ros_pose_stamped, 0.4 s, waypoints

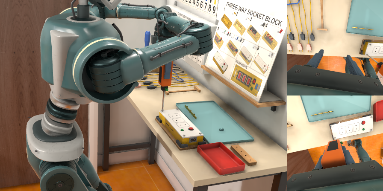R 377 139 210, 1 0 -100, 0 -100 0, 42. L 441 341 195, 1 0 -100, -18 -98 0, 72. Base. Camera -215 -1203 732, 33 86 -39, 94 -33 6
right_pose: {position: {x: 0.3765, y: 0.1389, z: 0.2103}, orientation: {x: -1.000, y: -0.001, z: -0.004, w: 0.001}}
right_gripper: {position: 0.0419}
left_pose: {position: {x: 0.4406, y: 0.3411, z: 0.1945}, orientation: {x: -0.996, y: 0.089, z: -0.004, w: 0.001}}
left_gripper: {position: 0.0720}
base: {forward: 0.0000, left: 0.0000, turn_left: 0.000}

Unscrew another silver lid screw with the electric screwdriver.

right_pose: {position: {x: 0.3767, y: 0.1389, z: 0.2052}, orientation: {x: -1.000, y: -0.002, z: -0.003, w: 0.002}}
right_gripper: {position: 0.0287}
left_pose: {position: {x: 0.4418, y: 0.3415, z: 0.1937}, orientation: {x: -0.996, y: 0.090, z: -0.003, w: 0.001}}
base: {forward: 0.0000, left: 0.0001, turn_left: 0.000}
